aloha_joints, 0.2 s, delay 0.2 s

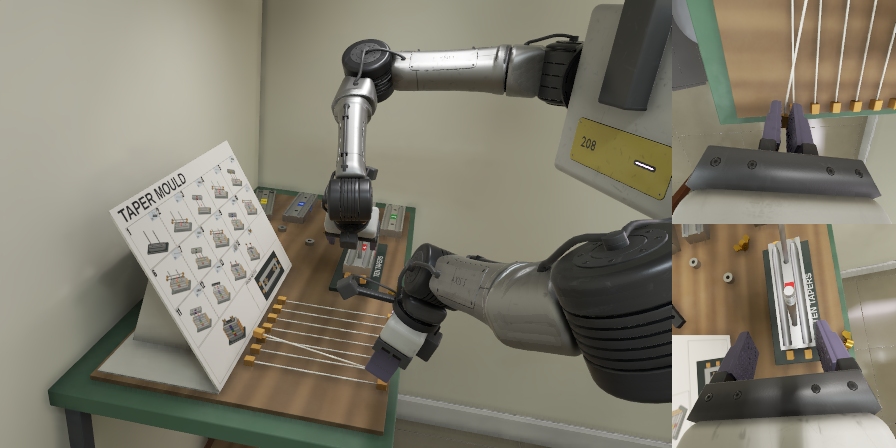R joints 86 33 -123 107 82 -102 9, 403 -272 120, -25 -67 -70, -93 36 0, 72. L joints 75 29 -114 113 43 -59 68, 431 60 64, 29 -18 -94, -55 -83 -1, 11. Torso joints 406. Base. Camera 658 657 542, -21 -90 -38, -98 19 8
[1.310, 0.498, -1.996, 1.977, 0.756, -1.033, 1.195, 0.12, 1.502, 0.576, -2.154, 1.860, 1.430, -1.784, 0.149, 0.76, 0.406, 0.000, 0.000, 0.000]

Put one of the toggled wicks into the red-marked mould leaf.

[1.422, 0.428, -2.091, 1.962, 0.922, -0.827, 0.747, 0.07, 1.615, 0.610, -2.144, 1.736, 1.438, -1.815, -0.089, 0.76, 0.407, 0.000, 0.000, 0.000]
